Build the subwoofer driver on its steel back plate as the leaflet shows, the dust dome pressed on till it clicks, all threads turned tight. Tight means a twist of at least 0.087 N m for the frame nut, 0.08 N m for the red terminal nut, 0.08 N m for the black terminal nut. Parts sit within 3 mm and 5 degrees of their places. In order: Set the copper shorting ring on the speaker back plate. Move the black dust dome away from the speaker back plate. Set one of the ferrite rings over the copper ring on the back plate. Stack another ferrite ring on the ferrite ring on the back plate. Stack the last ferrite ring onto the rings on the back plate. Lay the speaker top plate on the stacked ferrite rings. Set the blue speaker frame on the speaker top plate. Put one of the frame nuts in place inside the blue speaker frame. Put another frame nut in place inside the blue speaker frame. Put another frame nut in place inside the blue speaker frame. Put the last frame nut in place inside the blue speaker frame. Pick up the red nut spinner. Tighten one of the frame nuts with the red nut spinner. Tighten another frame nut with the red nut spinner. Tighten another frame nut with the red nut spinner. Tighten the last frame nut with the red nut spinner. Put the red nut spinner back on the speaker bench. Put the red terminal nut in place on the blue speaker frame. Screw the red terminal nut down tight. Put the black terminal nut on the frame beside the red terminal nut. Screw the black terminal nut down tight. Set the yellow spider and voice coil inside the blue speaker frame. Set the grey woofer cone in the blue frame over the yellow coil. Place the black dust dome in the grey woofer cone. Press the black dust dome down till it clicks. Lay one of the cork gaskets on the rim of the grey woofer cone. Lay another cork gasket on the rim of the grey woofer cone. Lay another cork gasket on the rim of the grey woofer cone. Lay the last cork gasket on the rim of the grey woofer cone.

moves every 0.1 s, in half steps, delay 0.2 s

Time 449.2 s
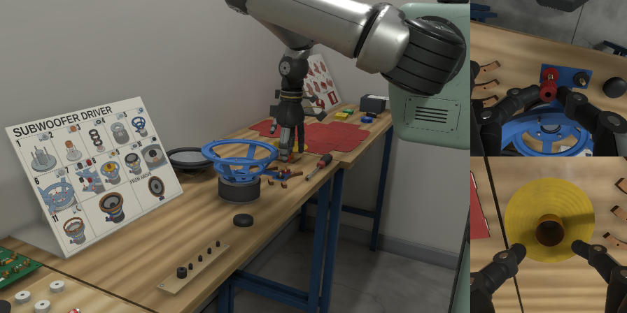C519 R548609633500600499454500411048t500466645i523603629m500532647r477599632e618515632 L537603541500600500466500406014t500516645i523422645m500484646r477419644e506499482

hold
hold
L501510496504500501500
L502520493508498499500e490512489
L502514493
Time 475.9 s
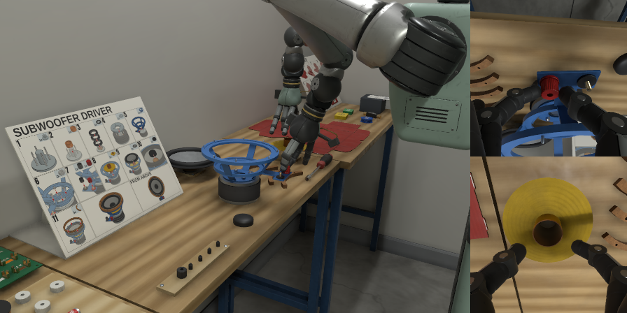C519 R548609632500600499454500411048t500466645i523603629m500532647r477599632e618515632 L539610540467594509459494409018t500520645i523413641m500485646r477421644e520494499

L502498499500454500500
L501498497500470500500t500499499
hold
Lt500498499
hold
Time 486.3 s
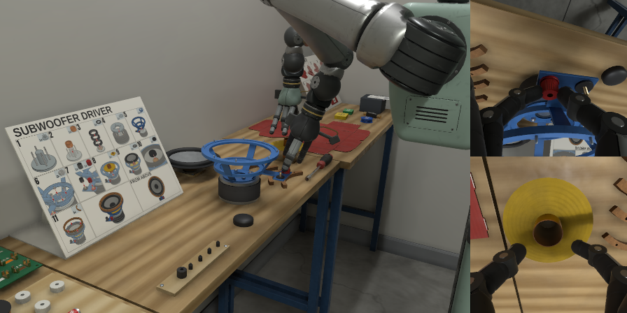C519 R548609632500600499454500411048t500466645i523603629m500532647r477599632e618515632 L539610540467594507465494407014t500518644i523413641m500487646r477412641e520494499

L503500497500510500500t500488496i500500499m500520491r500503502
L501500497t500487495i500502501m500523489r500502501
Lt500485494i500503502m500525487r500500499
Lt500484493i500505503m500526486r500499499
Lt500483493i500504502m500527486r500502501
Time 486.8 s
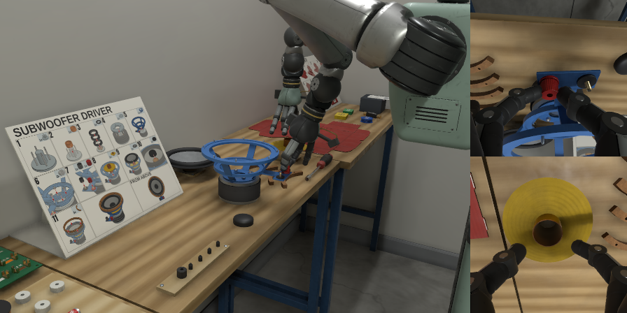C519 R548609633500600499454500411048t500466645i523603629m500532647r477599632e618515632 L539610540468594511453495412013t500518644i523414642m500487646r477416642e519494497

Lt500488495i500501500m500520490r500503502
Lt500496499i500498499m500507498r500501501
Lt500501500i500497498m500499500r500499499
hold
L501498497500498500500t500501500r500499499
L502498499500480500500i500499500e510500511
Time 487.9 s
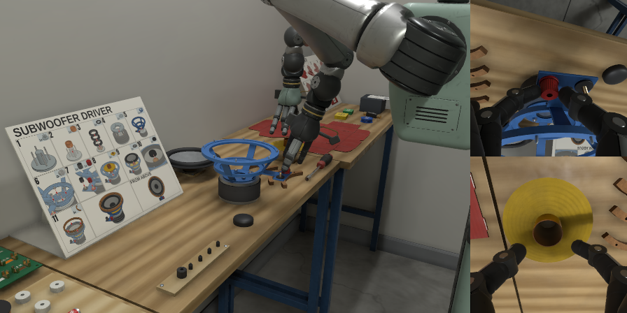C519 R548609633500600499454500411048t500466645i523603629m500532647r477599632e618515632 L539610540467594501480494402018t500520644i523414642m500485646r477416642e522496501

Lt500498499
hold
hold
L501498497t500494498i500485489m500512495r500484489
Lt500484494i500490493m500525488r500489493
Lt500477490i500496497m500535480r500498499
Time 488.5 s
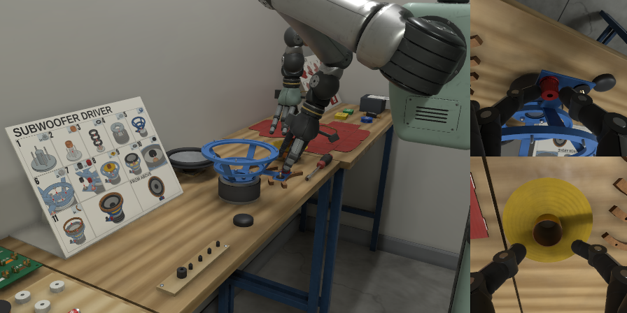C519 R548609632500600499454500411048t500466645i523603629m500532647r477599632e618515632 L539610540467594498488494401018t500520644i523414642m500485646r477415642e522497502

L501498496500504500500t500483493i500505503m500526487r500507504
L500498494501522502500t500489496i500507504m500517493
L500498494501540502500t500492497i500507504m500513495r500507504
L500498494500546500500t500490497i500507504m500515494r500507504e492484484
L500498494500544500500t500492497i500507504m500514494r500507504
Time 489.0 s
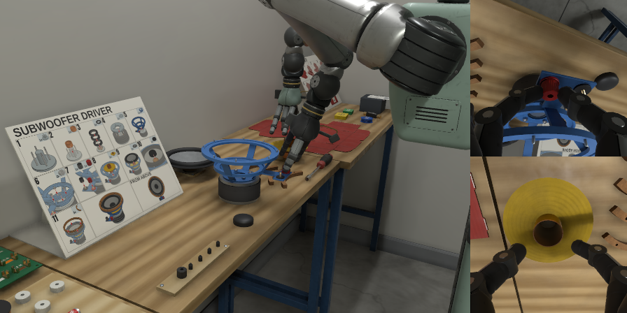C519 R548609633500600499454500411048t500466645i523603629m500532647r477599632e618515632 L539610540466594502477494403014t500519644i523411639m500487645r477412640e521495500

L501498496500530500500t500491497i500507504m500516493r500507504
Lt500489496i500507503m500520491
Lt500487495m500522489
Lt500486494m500525487
Lt500484493m500527485
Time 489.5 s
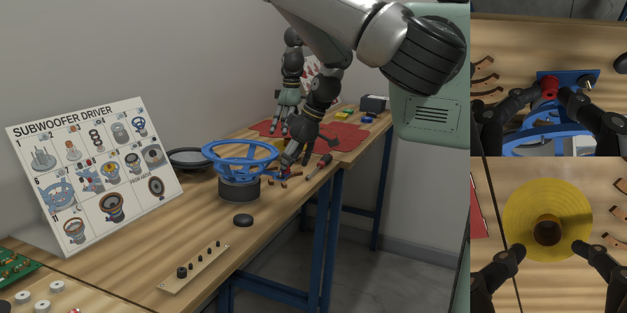C519 R548609632500600499454500411048t500466645i523603629m500532647r477599632e618514632 L539610540468594511453494412014t500518643i523421644m500486646r477421645e520493498

L501498497500502500500t500482492m500529483
Lt500481492m500530483
hold
Lt500486494m500524488
Lt500495498m500508497
Lt500501500m500499500
hold
L501500497500496500500
L501500497500478500500
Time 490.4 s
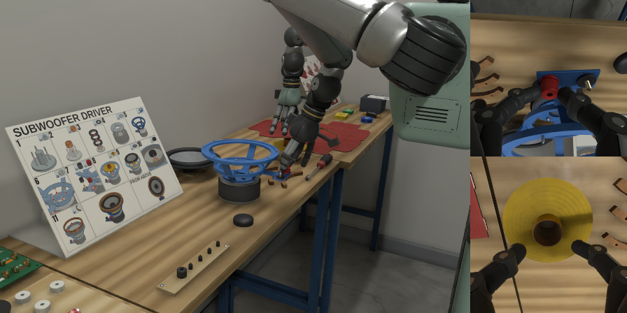C519 R548609632500600499454500411048t500466645i523603629m500532647r477599632e618514632 L539610540468594511452494412017t500519644i523423645m500485646r477422645e520493498

L502498499500460500500i500498499r500498499
L503498501500452500500
L502498499500454500500
L501498497500472500500m500502500
L501500497500490500500m500502499
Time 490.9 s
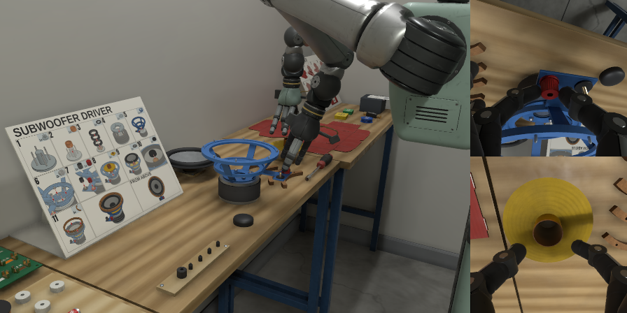C519 R548609633500600499454500411048t500466645i523603629m500532647r477599632e618514632 L539610540466594499484494401018t500520644i523421644m500485646r477420645e522496502

Lt500498499m500503499
hold
hold
Lt500494499i500479487m500512496r500479487
L499498496t500485495i500484491m500525488r500484490
L499498496500502500500t500483493i500494497m500527486r500495497
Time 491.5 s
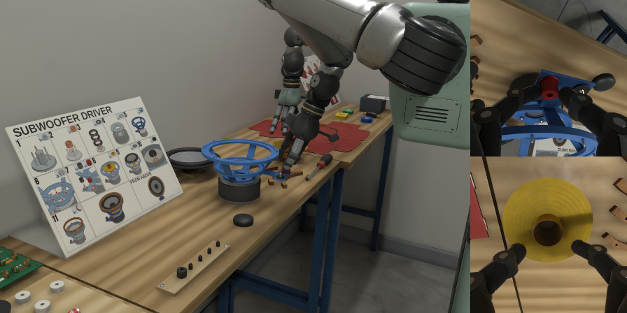C519 R548609632500600499454500411048t500466645i523603629m500532647r477599632e618514632 L539610540466594498488493401017t500520643i523417642m500485646r477416643e522497502

L499500496500506500500t500489496i500507504m500517492r500507504
L499500496501522502500i500507504m500518492r500507504e501490496
L498498494501538502500t500487495i500507504m500521490r500507504
L500498494500546500500t500484494i500506503m500524488r500507504
L500500494500546500500t500482492i500505503m500528485r500507503
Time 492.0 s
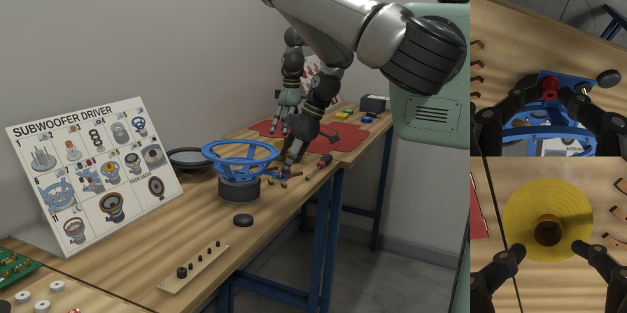C519 R548609632500600499454500411048t500466645i523603629m500532647r477599632e618515632 L539610540466594504472494404014t500518644i523414640m500487645r477413640e522495501

L501500496500530500500t500481491i500505503m500531482r500507503
Lt500481491i500504502m500532482
L501500497500502500500i500504502
Lr500501501
hold
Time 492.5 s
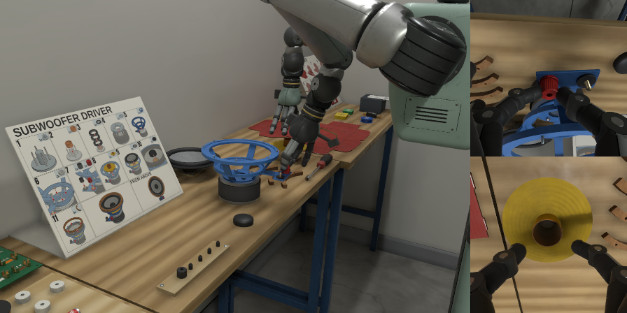C519 R548609632500600499454500411048t500466645i523603629m500532647r477599632e618515632 L538610540467594511452494412013t500517643i523421644m500487645r477422644e519494498

hold
Lt500490496m500517492
Lt500501500m500501500
L501498497500502500500i500499500m500499500
Lm500501500
L499500498500490500500t500499500
L500500500500468500500i500499499m500501500r500498499
L502498499500454500500e515508520
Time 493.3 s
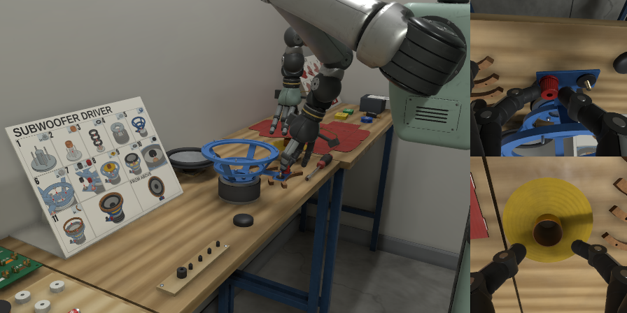C519 R548609632500600499454500411048t500466645i523603629m500532647r477599632e618515632 L538610540467594511453494412017t500519643i523421645m500485646r477422645e520494498

L502498499500452500500m500502499
L500498500500462500500
L499498498502482499500t500498499m500503499
L501498497502496499500t500497499
Lm500503499
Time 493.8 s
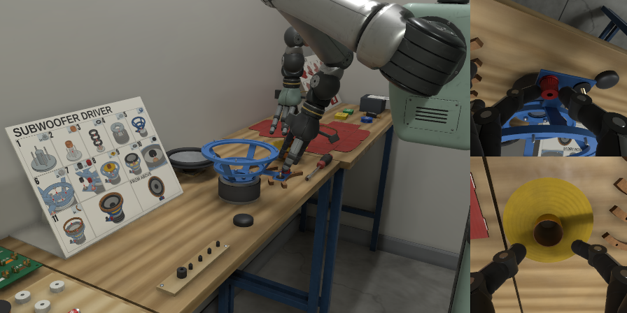C519 R548609633500600499454500411048t500466645i523603629m500532647r477599632e618515632 L538610540466594498487493401018t500520644i523420644m500485646r477421644e522496502

hold
Lt500496499
Lm500504499
Lt500493498i500480487m500512495r500479487
L503500497498498501500t500484494i500484491m500525488r500484491
Lt500477489i500494497m500535479r500494497
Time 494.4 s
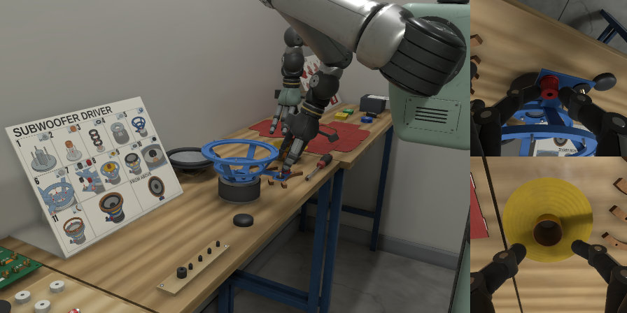C519 R548609632500600499454500411048t500466645i523603629m500532647r477599632e618515632 L538610540467594498488494401016t500519644i523417642m500485646r477416642e522496502

L503500497500500500500i500505504m500534480r500505503
L503498495500518500500t500477489r500506504
L504498494500546500500i500507504m500533481r500506504
L504500492500562500500i500506504r500506504e486482477
L502500493500568500500
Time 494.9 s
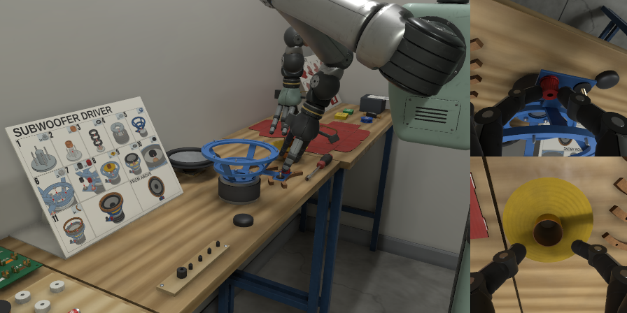C519 R548609633500600499454500411048t500466645i523603629m500532647r477599632e618515632 L539610540466594503472493404013t500518643i523412640m500487645r477412640e521495501

L502500493500554500500t500479490i500505503m500531482r500503501
L501500496500526500500i500502501r500501500
hold
Lr500503501
Li500501500m500531483r500504502
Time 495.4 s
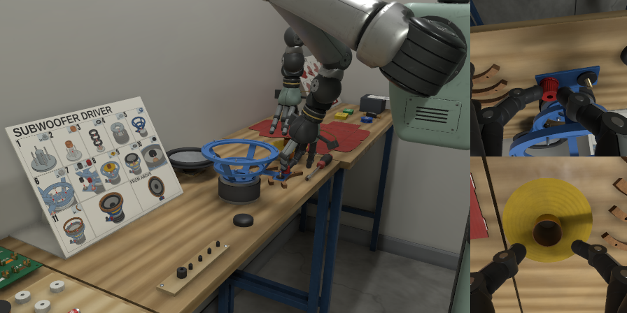C519 R548609632500600500454500411048t500466645i523603629m500532647r477599632e618515632 L539610540470594516439494421012t500517643i523418644m500487645r477417643e518493496

hold
Lr500503501
Lt500489496m500517493r500501500
Lt500501500i500499500m500501500r500498499
Lm500499500
Lm500501500
L498500501501482502500
L498498501500454500500
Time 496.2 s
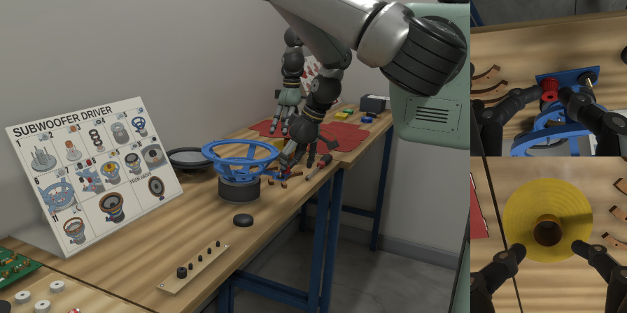C519 R548609632500600499454500411048t500466645i523603629m500532647r477599632e618515632 L539610540470594516439493421016t500519643i523418644m500486646r477419644e518493496

L499498503502436499500t500498500e520512529
L499498503500430500500m500503499
L502498499500446500500m500503498
L501498497500474500500t500497499m500504498
L501498497501494502500
